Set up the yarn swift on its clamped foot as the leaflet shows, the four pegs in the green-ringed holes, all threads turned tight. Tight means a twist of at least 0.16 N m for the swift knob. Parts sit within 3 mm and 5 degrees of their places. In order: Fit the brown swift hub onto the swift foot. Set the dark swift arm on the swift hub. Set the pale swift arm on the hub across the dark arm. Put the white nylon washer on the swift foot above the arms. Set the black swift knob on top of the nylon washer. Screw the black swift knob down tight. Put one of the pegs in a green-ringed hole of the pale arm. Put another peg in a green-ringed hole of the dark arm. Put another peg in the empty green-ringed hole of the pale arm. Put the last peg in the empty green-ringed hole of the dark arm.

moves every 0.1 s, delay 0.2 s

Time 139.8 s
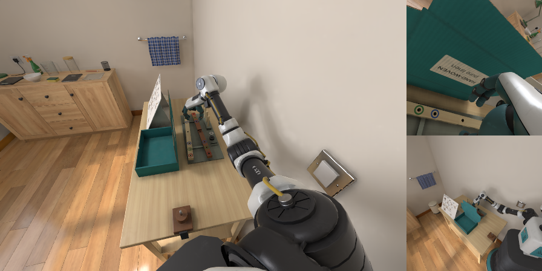C543 R486615408503599515401500517046t515516624i524577625m506578625r490540566l479539560e532598331 E460542

hold
hold
hold
hold
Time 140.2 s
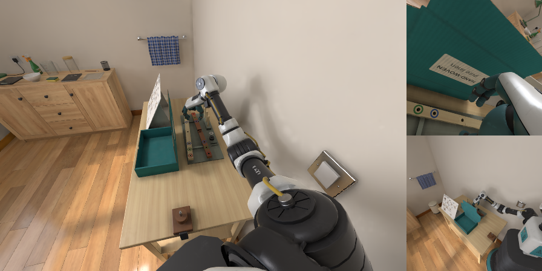C543 R486614408503599515401500517046t515516624i524577625m506578625r490540566l479539560e532598331 E460542

R500502499e501502501
R500508498e501509501
R500516498e501517501
R500522498e502523501
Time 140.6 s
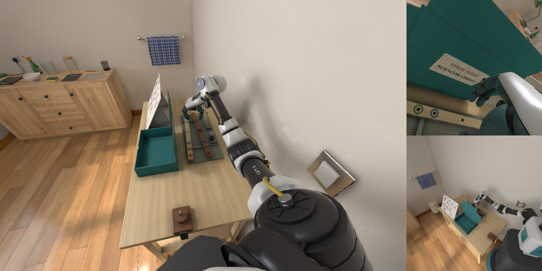C543 R486615408503599515401500517046t515516624i524577625m506578625r490540566l479539560e532598330 E460542

R499526499e502526501
R499525499e502526501
R500523498e502524502
R500518498e503522503
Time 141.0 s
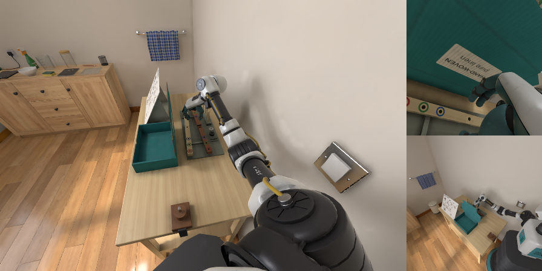C544 R487617407503599515401500517046t515516624i524577625m506578625r490540566l479539560e534599329 E460542

R500519498500500500500e502522503
R500520498e502523503
R501520498e503523503
R500519499e503523503
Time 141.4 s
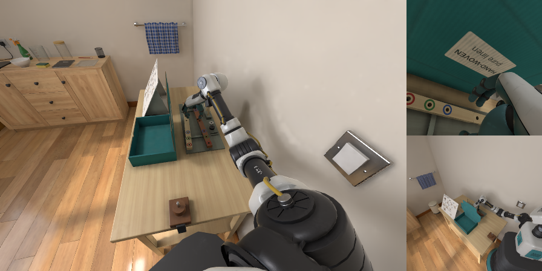C545 R489616404503599515402500517046t515516624i524577625m506578625r490540566l479539560e537599327 E460542

R500519499500500500500e503523503
R500519498e503523503
R500518498e504522503
R500514498e504520504
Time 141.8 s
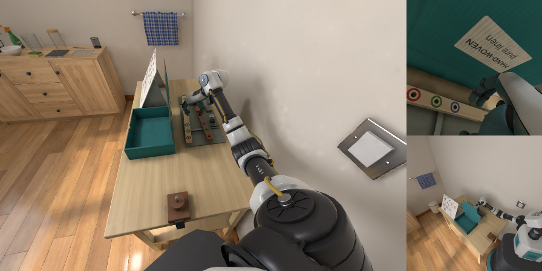C546 R492615402503599515402500517046t515516624i524577625m506578625r490540566l479539560e541599326 E460542

R500506499e504515505
hold
hold
R500496498
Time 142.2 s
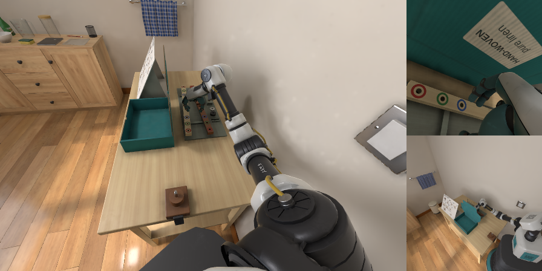C547 R494612399503599515402500518046t515516624i524577625m506578625r490540566l479539560e544598324 E460542

hold
hold
R503503505504496500500
R506506511508492499500
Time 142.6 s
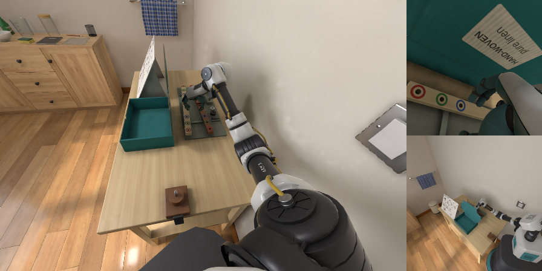C547 R494611399503599515402500518046t515516624i524577625m506578625r490540566l479539560e544598325 E460542

R510508517512489499500
R512509519514487499500
R513510520515486500500
R512510520514487500500
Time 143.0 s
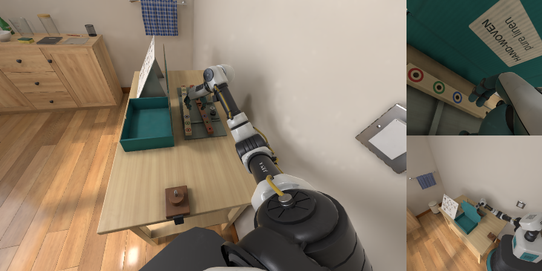C547 R498615406501596529400500503046t515516624i524577625m506578625r490540566l479539560e546597325 E460542

R513510521514487501500
R513509520514487502500
R512508518513487502500
R509506515511490502500
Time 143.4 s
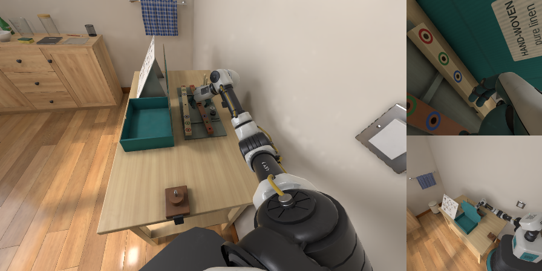C547 R502619416493588547401500485046t515516624i524577625m506578625r490540566l479539560e548595325 E460542

R505503508506494501500
hold
hold
hold
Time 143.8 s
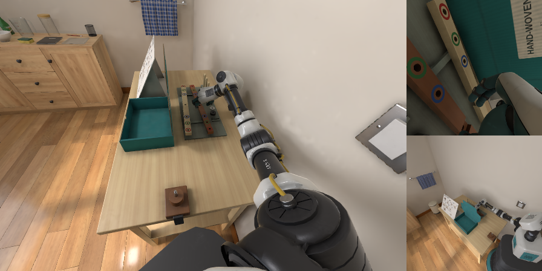C547 R505621420486583554403500475046t515516624i524577625m506578625r490540566l479539560e548593326 E460542

R498505504
R497512510
R496517510501500500500
R497518506
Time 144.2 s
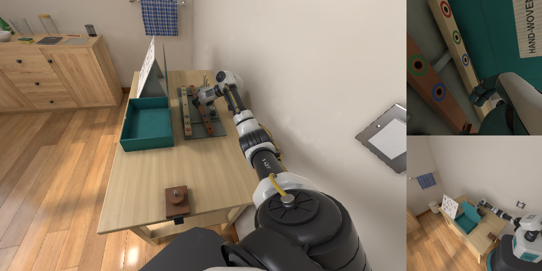C547 R504624423486583554403500475046t515516624i524577625m506578625r490540566l479539560e545592328 E460542

R499515502
R500510499
R500504498
R500501498
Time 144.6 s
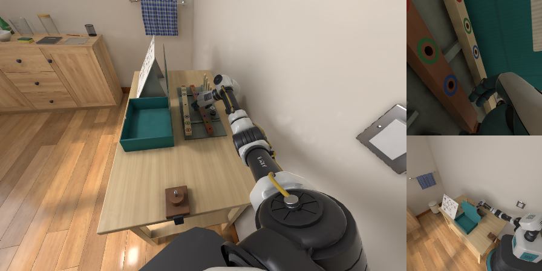C547 R503630425486583554403500475046t515516624i524577625m506578625r490540566l479539560e541592328 E460542

hold
Rt500506500i500495500m500495500
Rt500512500i500489500m500489500
Rt500512500i500488500m500489500
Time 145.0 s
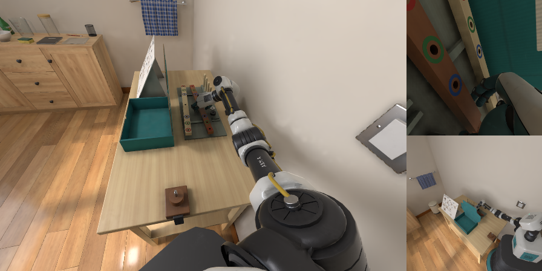C547 R503631425486583554403500475044t515517624i524576625m506576625r490540566l479539560e541592328 E460542

Rt500502500i500499500m500499500
Rt501514496i499495498m500495498r500500498l500500498
Rt503529489i498487496m500488495r500500497l501500497
Rt504536484i498481494m499483493r500500497
Rt504534485m499483493r500500497l501501497
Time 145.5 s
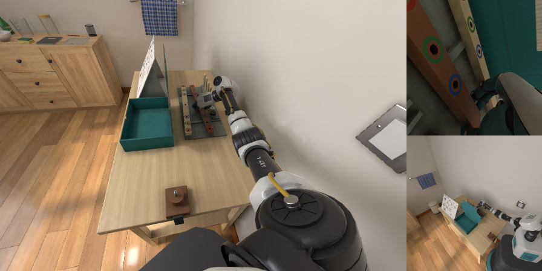C547 R503631425486583554403500475026t515528624i523568625m506568625r490540565l479539559e541592328 E460542

Rt504535484i498479493m499481492r500500497
Rr500500497l500500498
Rr500500497l500500498
Rt503533486i497481494m500482493l500500498
Rt503532486m500483493r500501498l500501498
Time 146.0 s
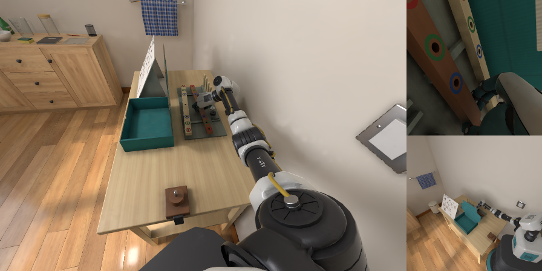C547 R503631425486583554403500475024t516529624i524567625m506568624r490540560l479540555e541592328 E460542

Rt503531488i497482495m499484494r500501498l500501498
R501497498t503529488i498483495m499485494
Rt503528489r500501499l500501499
Rt502527490i499484495m500486495l500501499
Rr499501499
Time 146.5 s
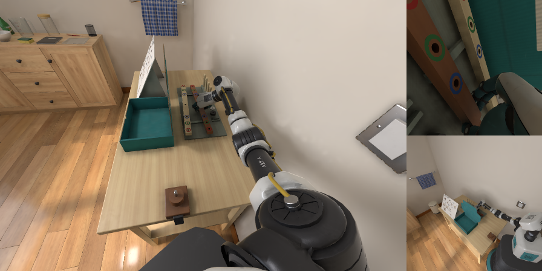C547 R504631425486583554403500475024t516529624i523567625m506568625r490541557l478541552e541592328 E460542

Rt502526491i498485496r499501499
Rt502525491m499487495r499501499
R500493498t502524491i498487496m499488495r500501499
R500486498t502524492
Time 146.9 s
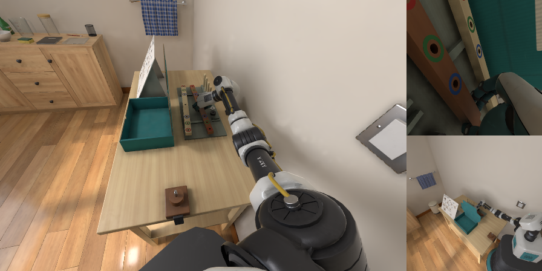C547 R504631425486583554403500475024t515528624i524567625m507567625r490542556l478542551e541592328 E460542

R499474497500501500500r500501500
R497463495500502500500t502525491i498486496
R496452492499503500500t502526491m499487495
R494447489499505500500
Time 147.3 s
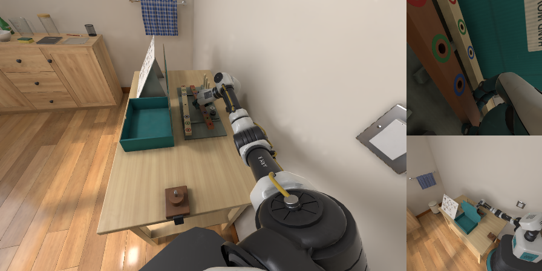C547 R503623424487583554403500476024t515528624i524567625m506567625r490543556l478542551e543591328 E460542

R493447489499505500500t503528490
R493454489499505500500
R495467492
R498484496500502500500
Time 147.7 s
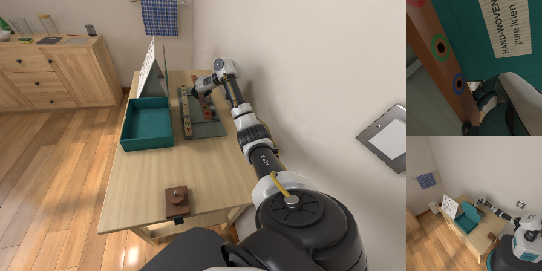C547 R501603421491584554401500483024t515528624i523567625m506567625r490543556l478542551e544589329 E460542

Rt502527490
hold
R499497498
hold
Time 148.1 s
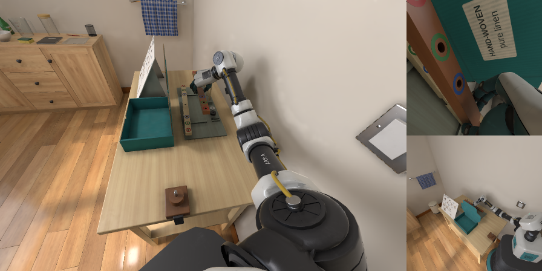C547 R501600420492584553401500485024t515528624i523567625m506567625r490543556l478542551e544588330 E460542

B496503500
B490509500
B483516500
B476522500
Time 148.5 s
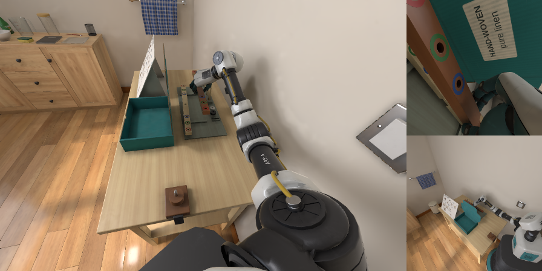C548 R500600419492584553401500485024t515528624i523567625m506567625r490543556l478542551e544588328 E460542

R500496495 B469528500
B463532499
B458537499
B455540500
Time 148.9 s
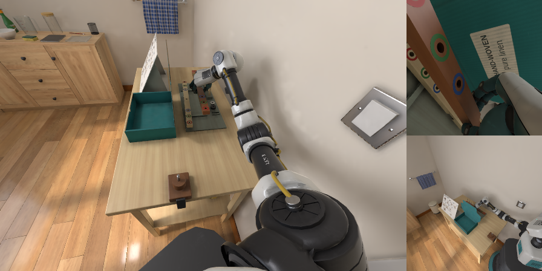C547 R500599419492584553401500485024t515528624i523567625m506567625r490543556l478542551e545589331 E460542

Rt502526490 B452542500
B450545500
B448547499
B449546499
